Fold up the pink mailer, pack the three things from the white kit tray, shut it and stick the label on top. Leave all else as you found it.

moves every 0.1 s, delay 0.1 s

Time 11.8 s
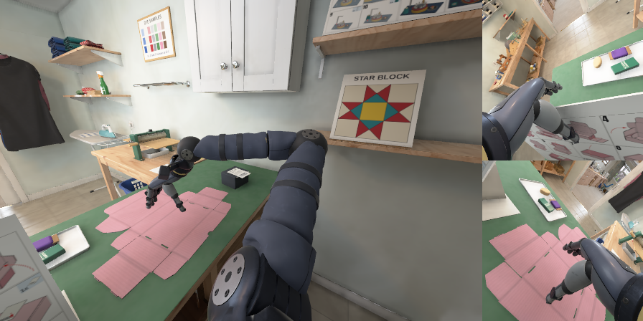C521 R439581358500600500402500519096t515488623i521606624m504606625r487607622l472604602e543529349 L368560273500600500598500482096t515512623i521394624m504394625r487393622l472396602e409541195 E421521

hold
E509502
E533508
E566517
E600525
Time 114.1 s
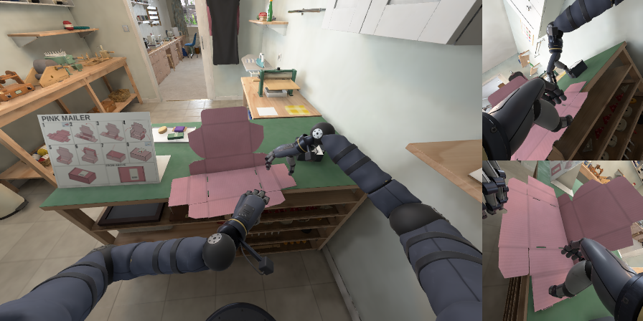C542 R540618368499600500408500540075t515502624i521592625m504592625r487593622l473591609e601587294 L517620323530581550458559431034t515477625i521429625m504429625r488428622l472426609e414616281 E502542

B500500517
B500500536
R497499501 L498500500 B500500551
R496499501500499499500 L497500500 B500500557
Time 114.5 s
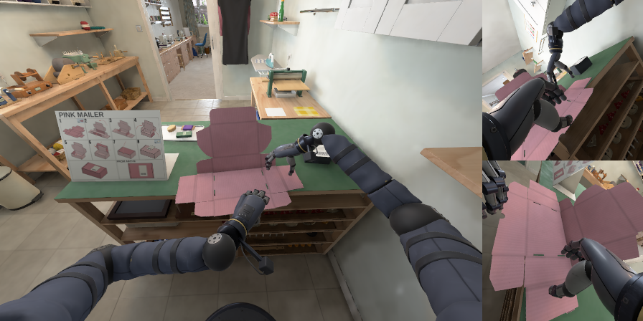C542 R540618369499600500408499540075t515502624i521592625m504592625r487593622l473591609e602587292 L517619323530581550458559431034t515477625i521429625m504429625r488428622l472426609e414616283 E502542

B500500553
B500500541
R502500499 B500500522
hold
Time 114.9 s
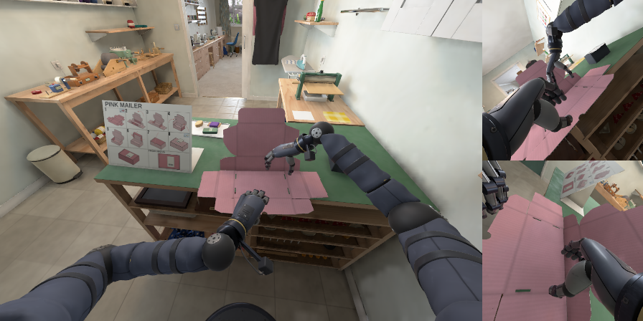C542 R540618369500600500408500539075t515502624i521592625m504592625r487593622l473591609e601587295 L517619323531581550458559431034t515478625i521429625m504429625r488428622l472426609e414616281 E502542

R503500499 L502500500
hold
R500500500500501500500
hold
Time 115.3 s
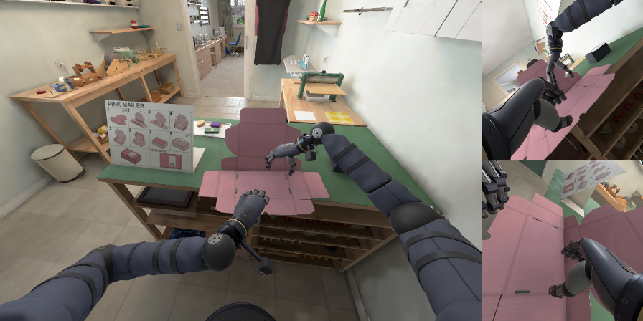C542 R540618368500600500408500539075t515502624i521592625m504592625r487593622l473591609e600587295 L517620323530581550458559431034t515478625i521429625m504429625r488428622l472426609e413616281 E502542

hold
hold
R501518499500499500500 L502503499
R501536498 L503508497
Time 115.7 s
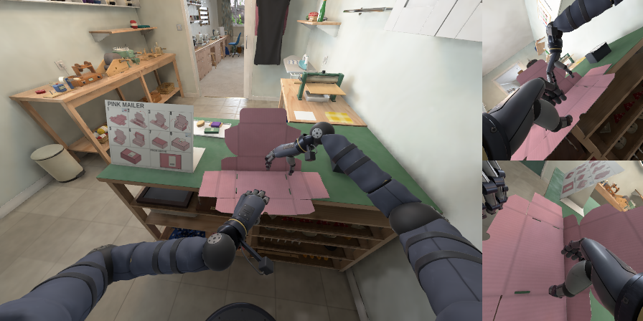C542 R540621369500600500408500539075t515502624i521592625m504592625r487593622l473591609e601588294 L518620323530581551458559431034t515478625i521429625m504429625r488428622l472426609e414616281 E502542

R501545498 L502514498
R500541499 L501516499
R500526499 L499512500
R502520498
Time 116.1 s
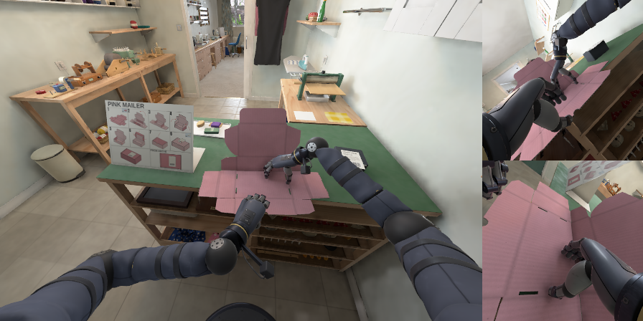C542 R540632369499600501408499539077t515499624i521592625m504591625r487593622l473591609e599593293 L518625323530581551458559431034t515478625i521429625m504429625r488428622l472426609e414618279 E502542

hold
R503520499498499500500t501503501m501502501
R503520498
Rt500504501m501503501 L501501502
L501504503
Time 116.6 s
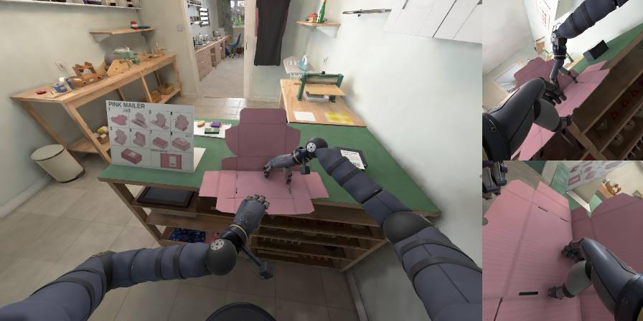C542 R540632370500600502408499539077t515499624i521592625m504591625r487593622l473591609e599593293 L518626323530581551458559431034t515478625i521429625m504429625r488428622l472426609e414618279 E502542

L502519507499499500500
Rt500505501m501504502 L502533512e500504494
L502528520e501500501
Rt500505501 L501513527e501495508
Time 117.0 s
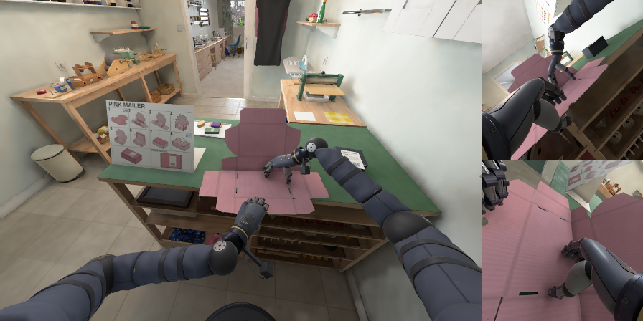C542 R540632370500600502408499539077t515500624i521592625m504591625r487593622l473591609e599593293 L519632325530581551459559430034t515478625i521429625m504429625r488428622l472426609e414619277 E502542

L501500524500500500500
Rt500506500m501504501 L501493516
Rm501505501 L501485511
L501477511
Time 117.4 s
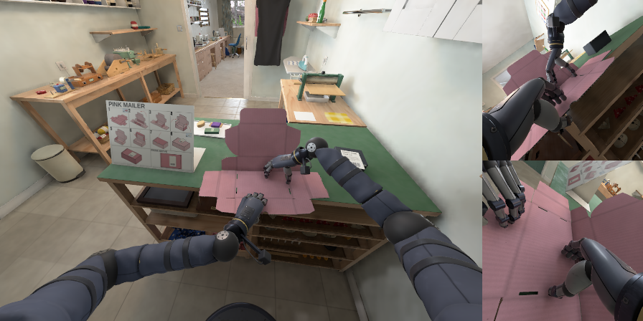C542 R540632370500600502408499539077t515500624i521592625m504591625r487593622l473591609e599593293 L519634333530581551459559430034t515478625i521429625m504429625r488428622l472426609e414617280 E502542

Rt500506501 L500473516t499498499
Rt500506501 L500472523t499495499e502484522
Rt500506501m501504502 L500475531t498492499e503482523
Rt500506501 L500482537t497490499e503483520
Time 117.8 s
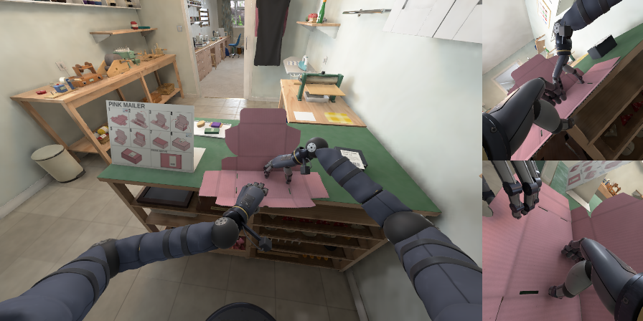C542 R541632370500600502408499539077t515501624i521593625m504592625r487593622l473591609e599593293 L519624338530581551459559430041t517484625i521429625m504429625r488428622l472426609e415613287 E502542

L500491537t497489498e503486516
L500499536t496488498e503489512
Rt500506501m501504502 L500506531t496489498
L500509525t496490498
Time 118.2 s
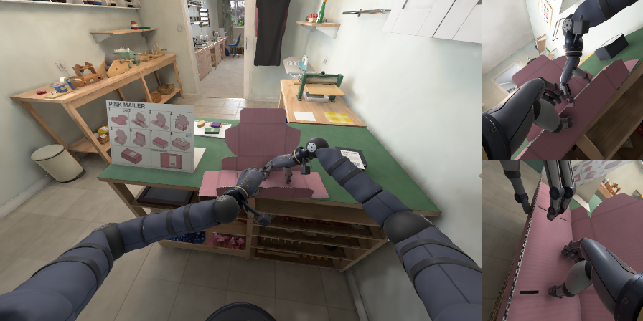C542 R541632370500600502408499539076t515501624i521592625m504593625r487593622l473591608e599593293 L519619351530581550459559430037t517481624i521429625m504429625r488428622l472426609e416607294 E502542

L500508517t496489498
L500506511
Lt497493499
L500503504t498496500
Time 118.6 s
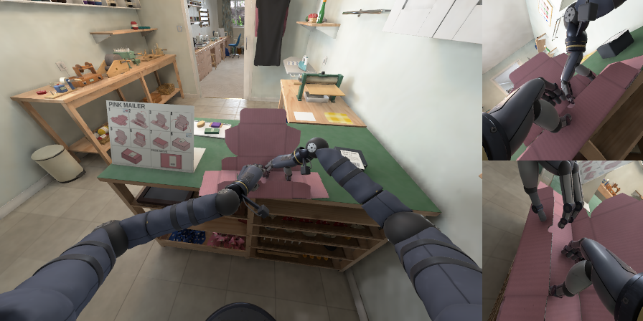C542 R541632370500600502408499539076t515501625i521592625m504592626r487593622l473591608e599593293 L519620356530581551459559430030t514474623i521429625m504429625r488428622l472426609e417607295 E502542

Rm501504501 L500498494t498498500
L500493482499500501500t499500501
L500493468494500504500t500502501e499498502
L501494462489500507500t500503501e505494508
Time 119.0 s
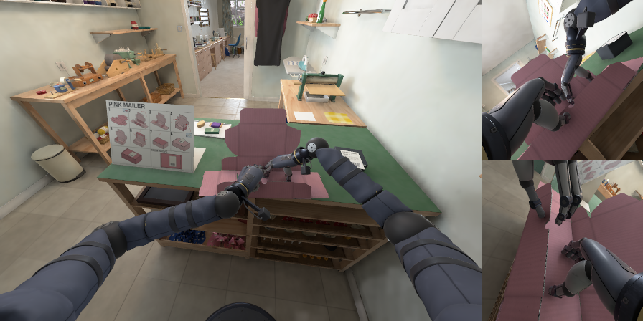C542 R540632370500600502408499539076t515501625i521592625m504592625r487593622l473592608e599593293 L519618352530581551459559430027t513471623i521429625m504429625r488428622l472426609e416607294 E502542

L503484474485500509500t501504501
Rt499507500 L503474491484500509500t501504500
L503472504484500510500t502504500
L503478510485500509500
